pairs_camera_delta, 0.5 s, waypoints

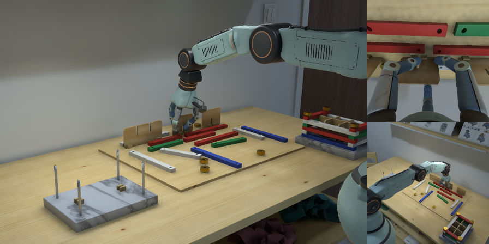R -15 14 1620, -18 86 48, -97 -7 -24, 34, tips 0 -25 147, 22 12 147, -22 12 147. Base. Camera 514, 1 -96 -28

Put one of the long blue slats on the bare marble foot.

position x=+16 y=+3 z=-16 rotation rx=-4.5 ry=+0.8 rz=-3.4 grip=+1 thumb thumb_x=+0 thumb_y=+0 thumb_z=+0 index index_x=+0 index_y=+0 index_z=+0 middle middle_x=+0 middle_y=+0 middle_z=+0
